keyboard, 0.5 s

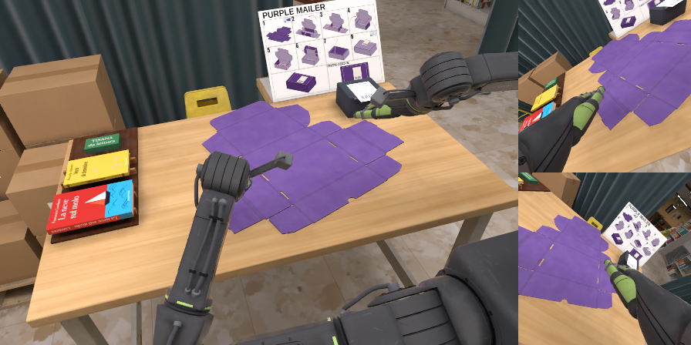R 240 485 656, 0 100 0, -25 0 97, 28, tips 56 103 75, 26 141 100, 5 153 102, -17 145 97, -40 123 85. L -68 571 543, 13 99 -1, 32 -5 -95, 29, tips 56 -104 74, 26 -141 100, 5 -154 102, -18 -145 97, -40 -123 85. Base. Camera 1461, -4 64 76, 100 6 0

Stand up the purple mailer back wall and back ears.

L> d5 f16 w40 k1 e1 j2
